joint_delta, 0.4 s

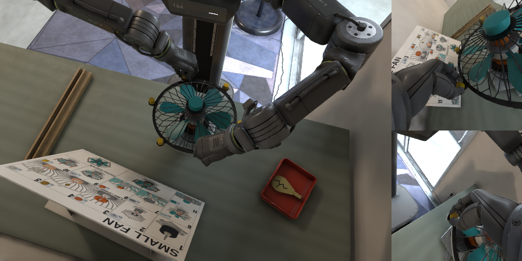R joints 107 33 -104 120 120 -46 -33, 348 20 149, 0 0 -100, -32 95 0, 6, tips 12 28 104, 21 45 105, 5 49 105, -9 36 47, -18 35 43. L joints 100 43 -101 82 121 -57 -41, 579 144 149, 0 0 -100, -31 95 0, 8, tips 13 -28 104, 20 -49 105, 5 -47 106, -8 -36 47, -18 -35 43. Torso joints 645. Base. Camera 793 144 732, -42 -7 -90, -25 97 4

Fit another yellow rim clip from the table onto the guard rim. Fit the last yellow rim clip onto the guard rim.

R500500500500500500500503t500498500i500502500m500502500r500499500l500500500 L500500500500500500500504t500501500i500499500m500498500r500501500l500500500 B500500500
